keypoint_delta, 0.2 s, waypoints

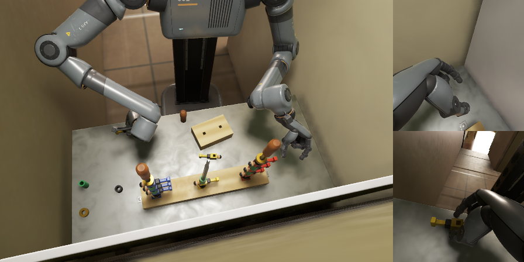R -244 924 422, -41 91 -9, -3 8 100, 16, tips 17 23 123, 25 68 125, 6 43 74, -13 40 67. L 370 782 267, -9 73 -67, -99 -14 -2, 29, tips 17 -15 123, 26 -78 125, 6 -43 75, -13 -40 66. Camera 949, 4 91 41, 100 -4 0

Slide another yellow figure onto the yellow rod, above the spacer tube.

R500503500501501505501500496t500502500i500495500m500500500r500500500 L500500500500500500500500500t500500500i500500500m500500500r500500500
